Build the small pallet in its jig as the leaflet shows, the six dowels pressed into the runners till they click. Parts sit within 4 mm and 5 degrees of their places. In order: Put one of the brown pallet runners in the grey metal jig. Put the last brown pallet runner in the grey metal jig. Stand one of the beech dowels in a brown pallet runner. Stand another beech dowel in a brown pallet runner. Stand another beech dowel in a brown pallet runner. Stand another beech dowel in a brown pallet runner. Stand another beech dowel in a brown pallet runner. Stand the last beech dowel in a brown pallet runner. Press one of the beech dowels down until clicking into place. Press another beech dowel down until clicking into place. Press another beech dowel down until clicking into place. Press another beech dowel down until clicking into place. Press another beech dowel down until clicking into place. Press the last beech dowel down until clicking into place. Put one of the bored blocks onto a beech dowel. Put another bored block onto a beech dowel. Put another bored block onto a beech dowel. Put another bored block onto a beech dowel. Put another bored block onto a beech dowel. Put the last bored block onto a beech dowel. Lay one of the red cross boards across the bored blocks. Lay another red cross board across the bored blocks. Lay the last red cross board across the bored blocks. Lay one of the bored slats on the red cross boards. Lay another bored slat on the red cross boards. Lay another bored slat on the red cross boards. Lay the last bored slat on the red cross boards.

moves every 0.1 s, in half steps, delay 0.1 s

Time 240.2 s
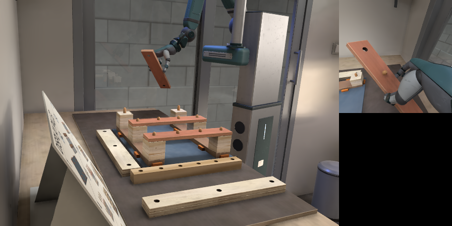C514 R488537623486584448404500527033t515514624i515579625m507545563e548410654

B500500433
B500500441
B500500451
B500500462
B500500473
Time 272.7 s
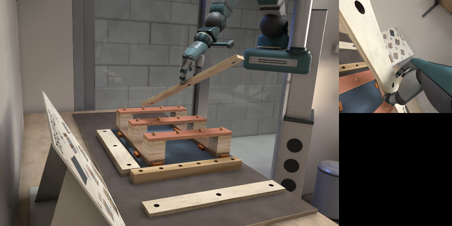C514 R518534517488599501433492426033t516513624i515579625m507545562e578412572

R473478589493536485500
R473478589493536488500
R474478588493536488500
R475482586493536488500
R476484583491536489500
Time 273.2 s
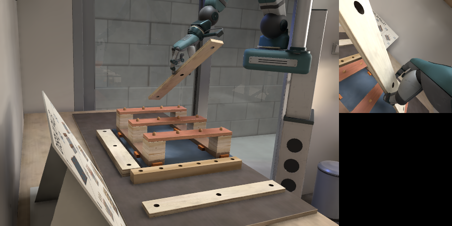C514 R513529538499600495413497451033t516513624i515579625m507545562e580406584

R478494572493530493500
R486510553497522495500
R489518532498512497500t499514498
hold
hold
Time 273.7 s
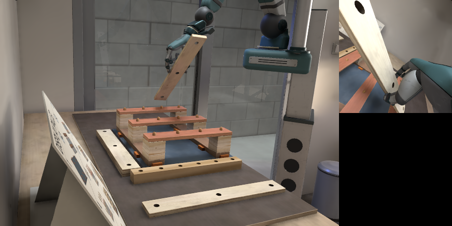C514 R509530551503599490405500470033t515514624i515579625m507545562e580405589

hold
hold
R501514502500502500500
R501530502499502498500
R503532501499502498500t502514499
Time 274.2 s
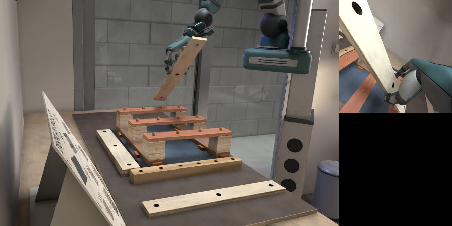C514 R509532551503599490404500471033t514514624i515579625m507545562e578406589

R502524499
R502520496
R503526493498500501500
R506538482496500500500
R507552472494500499500
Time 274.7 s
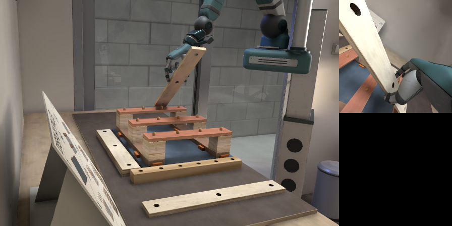C514 R510539550503599489404500471033t515514624i515579625m507545562e573409586

R509558469494500499500
R510560470494500499500
R509562473494500499500
R507562477
R506556482497500499500
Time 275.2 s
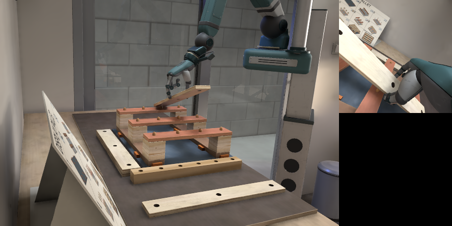C514 R512555543505599485404500471033t515514624i515579625m507545562e563419578

R506548487497500499500
R505540492
R504532495
R501518497
hold
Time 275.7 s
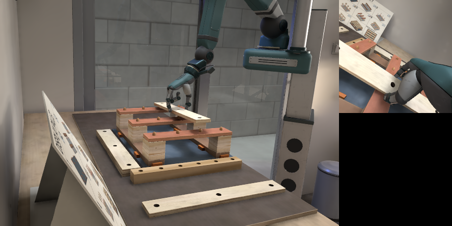C514 R513566540505598483404500471033t515514624i515579625m507545562e556429572

R500498500498502501500
hold
hold
R502492499502500499500
R503486498502498499500
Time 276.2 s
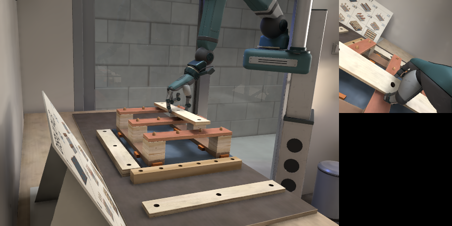C514 R513566540505598483404500472033t515514624i515579625m507545562e556430572

R504486495502498499500
R503494493503496498500
hold
hold
hold
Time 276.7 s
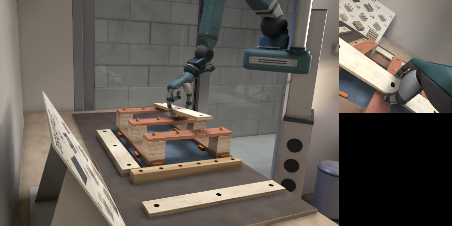C514 R513565539507599485405502469033t515514624i515579625m507545562e557428572

R500504500
R498512501
R500518500
R502522499
R501524497
R501522497
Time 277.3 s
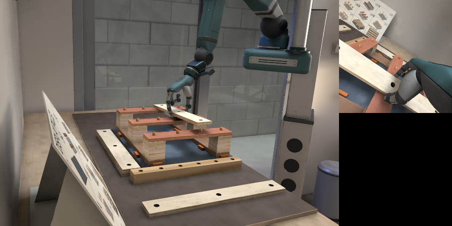C514 R513568539507599485405502469033t515514624i515579625m507545562e555431571

R502514499
hold
hold
Rt501511499i501490499
Rt500504500i500497500
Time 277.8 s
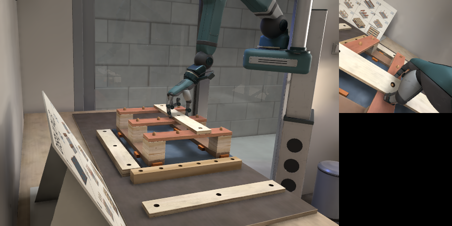C514 R513571539507599484405502469033t515514624i515579625m507545562e554434570

Rt500499500i500501500
Rt500497500i500503500
Rt500495500i500505500
R499500498t500490500i500510500m500499505
Rt500493500i500508500m500498507
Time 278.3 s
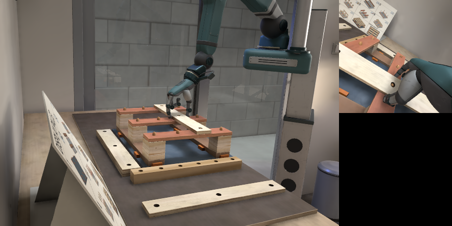C514 R513571539507599485405502469040t515509625i515584626m507545562e554434570

R500500500t500497500i500504500m500498508
R500496500m500500506
R502476499500498500500m500501505
R504454491501496502500
R509452469503486505500
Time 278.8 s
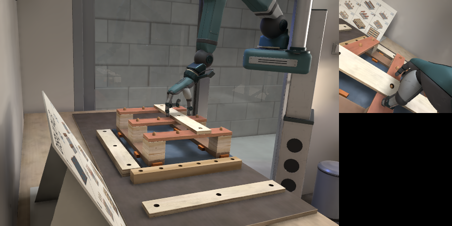C514 R513568538507599485405502469047t515504625i515590626m507544573e555432570

R513464445507474507500
R518482430509466511500
R519492425510464513500
R521498424508464514500
R522498421508464514500
